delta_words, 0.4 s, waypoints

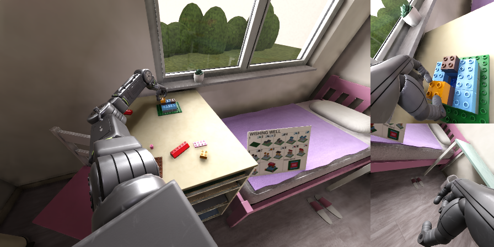R 571 415 -255, 0 100 0, 73 0 68, 22, tips 14 15 90, 13 63 92, 5 37 62, -8 34 55, -18 33 50. L -146 405 704, 3 100 1, -53 2 -85, 16, tips 14 -19 90, 14 -58 92, 5 -38 53, -9 -36 47, -19 -35 43. Base. Head 55 41. Camera 1301, 0 66 75, 100 0 0

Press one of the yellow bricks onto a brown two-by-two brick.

R open 1t500500500i500500500m500500499r500500499l500500500 L down 10 near 1 tipaway 0 close 15t500491498i502512496m500500500r500500500l500500500 B500500500
